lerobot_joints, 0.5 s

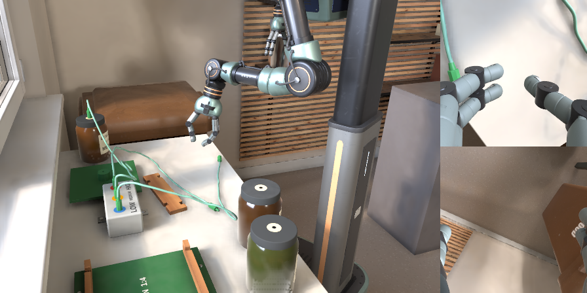R joints -51 146 112 118 -23 -58, 428 -367 254, 0 0 -100, 0 100 0, 126, tips 0 -75 146, 12 74 147, -12 74 147. L joints -29 3 119 -15 -84 -146, 279 317 79, 10 29 -95, 84 49 24, 21, tips 0 20 145, 12 -18 147, -12 -19 147. Torso joints 881. Base. Camera -538 1177 604, 59 -69 -42, -76 -65 1
{"right_j1.pos": -51.2, "right_j2.pos": 145.8, "right_j3.pos": 112.2, "right_j4.pos": 118.0, "right_j5.pos": -23.4, "right_j6.pos": -58.0, "right_grip.pos": 100, "right_thumb_x.pos": 0.0, "right_thumb_y.pos": -74.9, "right_thumb_z.pos": 145.6, "right_index_x.pos": 11.5, "right_index_y.pos": 73.6, "right_index_z.pos": 146.7, "right_middle_x.pos": -11.5, "right_middle_y.pos": 73.6, "right_middle_z.pos": 146.7, "left_j1.pos": -29.5, "left_j2.pos": 3.1, "left_j3.pos": 118.6, "left_j4.pos": -14.6, "left_j5.pos": -83.6, "left_j6.pos": -145.6, "left_grip.pos": 17, "left_thumb_x.pos": 0.0, "left_thumb_y.pos": 19.7, "left_thumb_z.pos": 145.4, "left_index_x.pos": 11.5, "left_index_y.pos": -18.3, "left_index_z.pos": 146.7, "left_middle_x.pos": -11.5, "left_middle_y.pos": -18.9, "left_middle_z.pos": 146.5, "t1.pos": 881.1, "forward.pos": 0.0, "left.pos": 0.0, "turn_left.pos": 0.0}

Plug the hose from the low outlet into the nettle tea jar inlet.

{"right_j1.pos": -51.2, "right_j2.pos": 145.9, "right_j3.pos": 112.2, "right_j4.pos": 118.1, "right_j5.pos": -23.4, "right_j6.pos": -58.1, "right_grip.pos": 100, "right_thumb_x.pos": 0.0, "right_thumb_y.pos": -74.9, "right_thumb_z.pos": 145.6, "right_index_x.pos": 11.5, "right_index_y.pos": 73.6, "right_index_z.pos": 146.8, "right_middle_x.pos": -11.5, "right_middle_y.pos": 73.6, "right_middle_z.pos": 146.8, "left_j1.pos": -34.6, "left_j2.pos": 11.4, "left_j3.pos": 120.0, "left_j4.pos": 9.1, "left_j5.pos": -84.8, "left_j6.pos": -132.6, "left_grip.pos": 17, "left_thumb_x.pos": 0.0, "left_thumb_y.pos": 19.6, "left_thumb_z.pos": 145.4, "left_index_x.pos": 11.5, "left_index_y.pos": -18.2, "left_index_z.pos": 146.7, "left_middle_x.pos": -11.5, "left_middle_y.pos": -19.8, "left_middle_z.pos": 147.0, "t1.pos": 881.1, "forward.pos": 0.1, "left.pos": 0.0, "turn_left.pos": 0.0}
